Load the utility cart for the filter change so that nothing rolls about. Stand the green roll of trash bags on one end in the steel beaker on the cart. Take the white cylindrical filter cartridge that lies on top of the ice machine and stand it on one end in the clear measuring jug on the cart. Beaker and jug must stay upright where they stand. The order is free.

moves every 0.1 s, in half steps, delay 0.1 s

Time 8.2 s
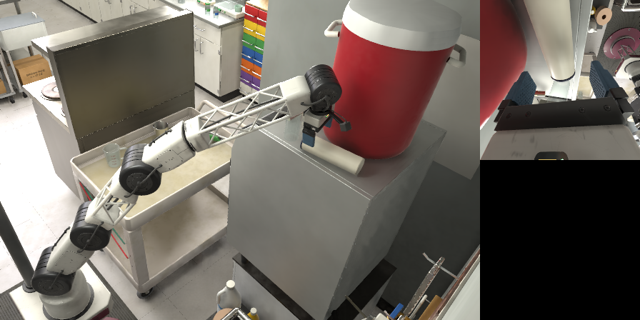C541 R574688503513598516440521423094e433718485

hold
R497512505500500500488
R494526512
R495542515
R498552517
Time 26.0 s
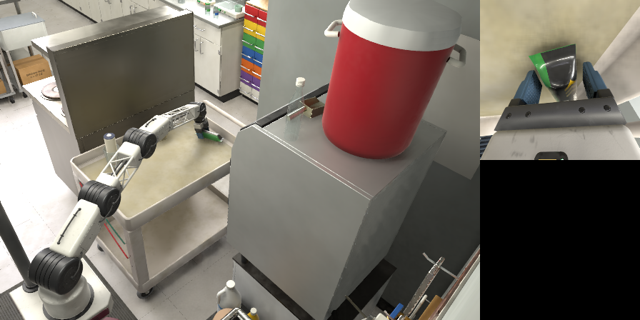C541 R462893767522597500539491592072e394805627

hold
R498500500500498500460
R498500500500498500460
R500500500500500500460
R500500500500500500460
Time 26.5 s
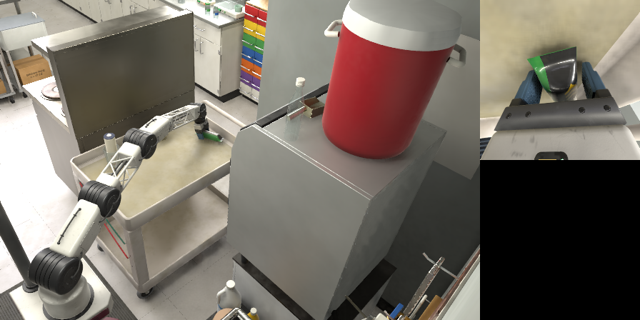C541 R462893767522597500538491592062e394805627

R500500500500500500460
R500500500500500500490
R500500500500500500490
R500500500500500500490
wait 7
R500498500
hold
hold
R496478499500500502500
R492454500501500506500
R488420501504500509500
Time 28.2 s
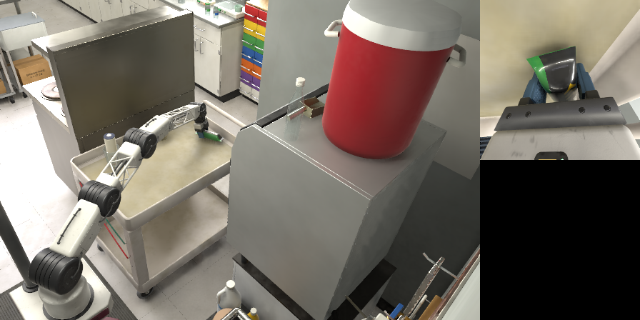C541 R462891767521598500538491592050e394804627

R481400498505500513500
R469380497509500521500
R458376497510500528500
R444392496515500538500
R429412495517500547500
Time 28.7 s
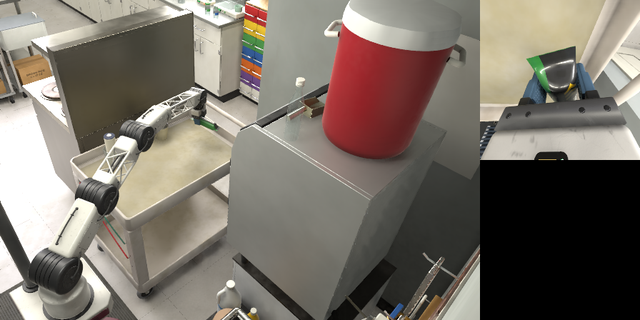C541 R454863767503600508540491591050e394789621

R425432494520500551500
R425446492520500551500
R425450492520500551500
R425452492520500551500
R426452492520500551500
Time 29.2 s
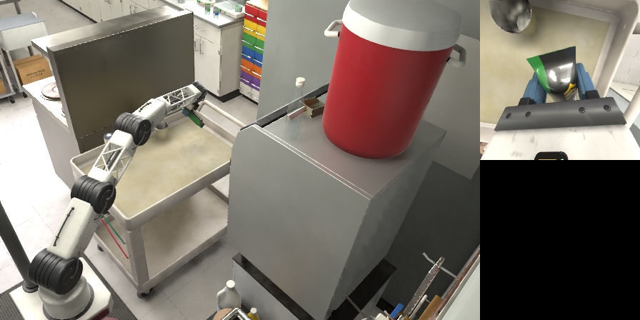C541 R434846766460588526544493590050e393773613

R426450492520498551500
R427448494520498551500
R427450494520500551500
R420456491518500553500
R416462490518500551500e481470490
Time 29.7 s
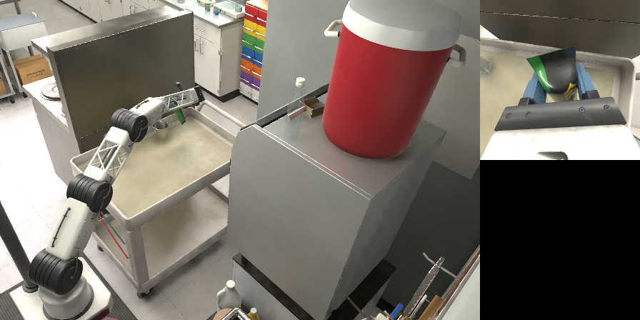C541 R414833765427555540546496589050e391764607

R409484487516500546500
R411500487515500538500
R426510490510498526500
R449510493506498517500
R476510495504500507500
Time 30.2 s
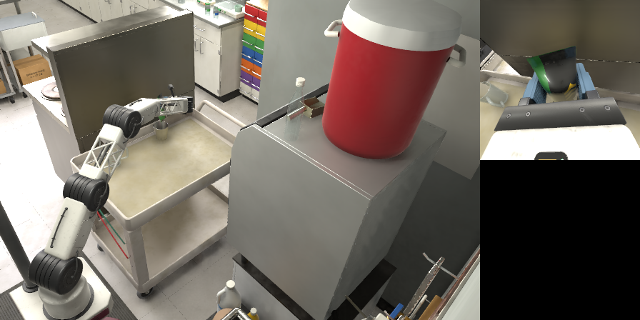C541 R393830763414523545546500589050e384758606

hold
R500498500500500500500
hold
hold
R500514500
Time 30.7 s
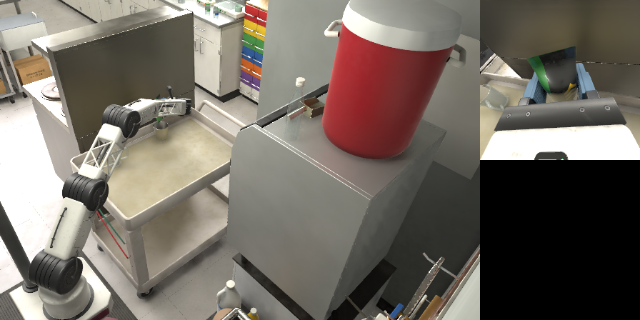C541 R391832762413521545546500589050e383758606

R500532500
R498556500
R498568500
R500578500
R500578500
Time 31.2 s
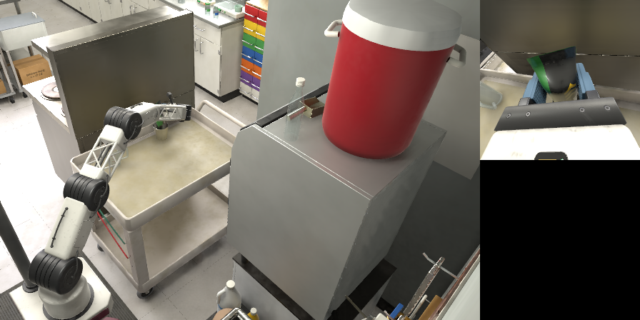C541 R391844762413521545546500589050e384762609

R500570500
R500560500
R500544500
R500532500
R500516500
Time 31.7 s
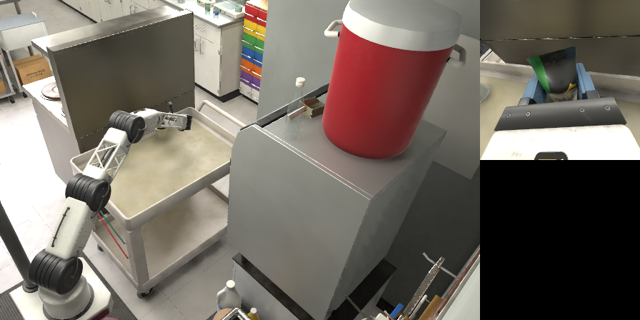C541 R391859762413521545546500589050e386771613

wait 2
R500500500500500500540
R500500500500500500540
R500500500500500502540
R500500500500500502540
R500502498500500500536
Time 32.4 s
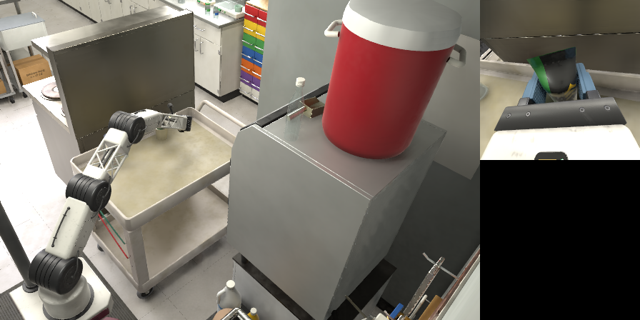C541 R391861762413520545546500589058e386772614

hold
R500500500
hold
R502500500
R513498493
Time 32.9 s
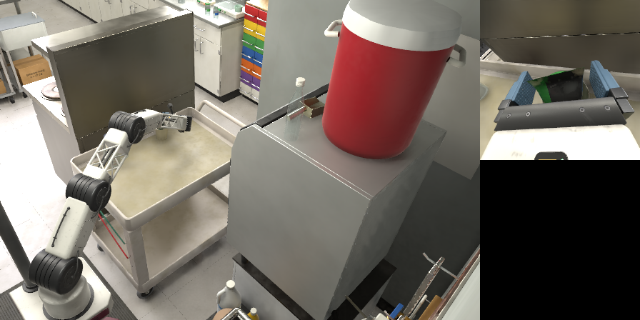C541 R391861762413520545546500589094e386772614

R528494486
R546486477
R561480472
R569464468
R568450466
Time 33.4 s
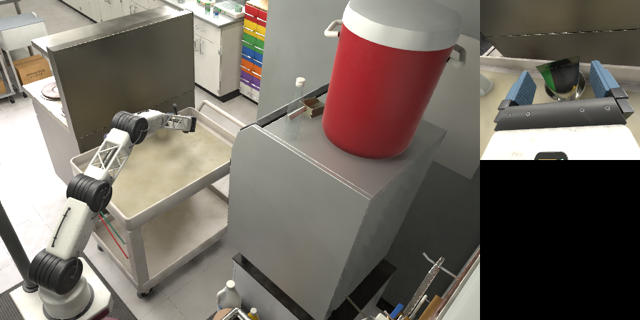C541 R400859758413520545546500589094e390770611

R559442470
R546450477
R533460484
R520474489
R507488494
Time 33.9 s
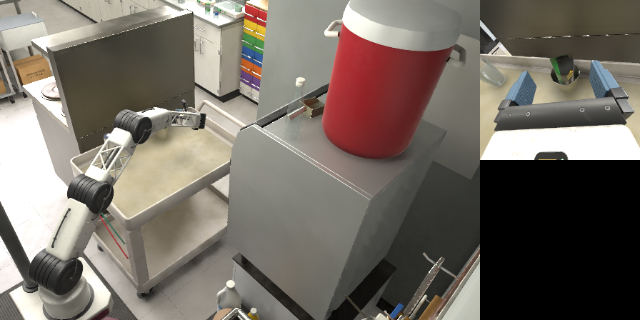C541 R413846751413520545546500589094e396763603

R504496499
hold
hold
hold
hold
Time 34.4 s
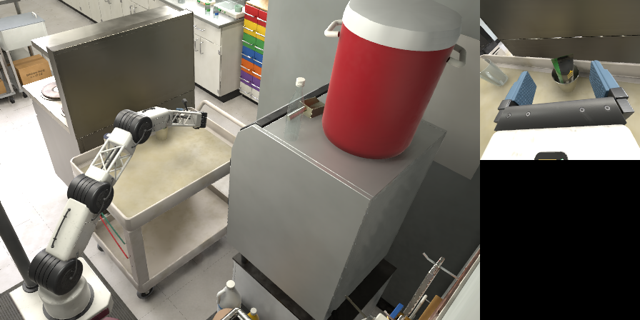C541 R415844750413520545546500589094e396762603

hold
hold
hold
hold
hold
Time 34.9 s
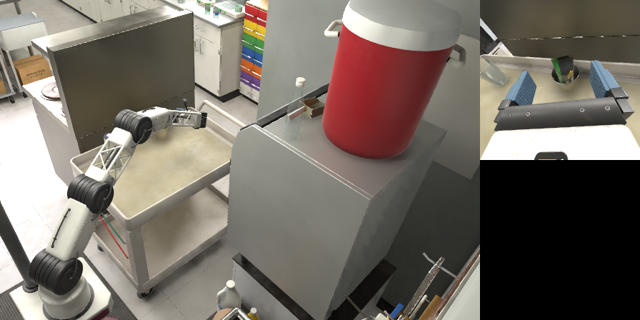C541 R415844750413520545546500589094e396762603

done
